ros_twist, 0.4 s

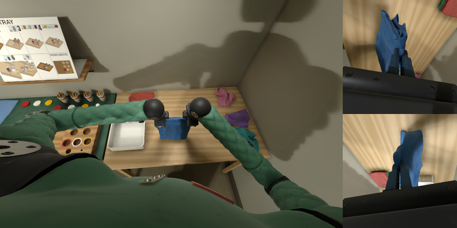R 526 20 1037, 26 21 -94, -93 -21 -31, 5. L 490 151 1036, 33 -5 -94, 91 29 30, 5. Base. Camera 129 19 1678, 53 13 -84, 23 -97 0

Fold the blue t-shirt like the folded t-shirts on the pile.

right_twist: {linear: {x: 0.011, y: 0.002, z: -0.008}, angular: {x: -0.01, y: 0.03, z: 0.00}}
right_gripper: {position: 0.000}
left_twist: {linear: {x: 0.010, y: 0.004, z: -0.011}, angular: {x: -0.01, y: 0.02, z: 0.00}}
left_gripper: {position: 0.000}
cmd_vel: {linear: {x: 0.000, y: 0.000}, angular: {z: 0.000}}
